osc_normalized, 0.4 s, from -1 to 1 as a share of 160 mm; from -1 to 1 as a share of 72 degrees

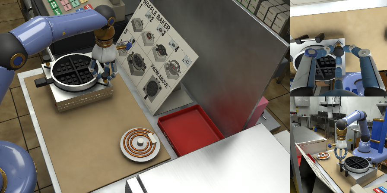R 566 190 130, 0 -1 -100, -59 -81 1, 29, tips 0 -22 146, 19 11 146, -20 11 146. Base. Camera 256 -578 938, 37 56 -74, 88 -46 8

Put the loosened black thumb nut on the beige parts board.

[0.000, 0.002, -0.001, 0.000, 0.000, 0.024, 0.84, 0.000, 0.037, -0.014, -0.053, -0.029, -0.025, 0.060, -0.035, -0.025, 0.000, 0.000, 0.000]
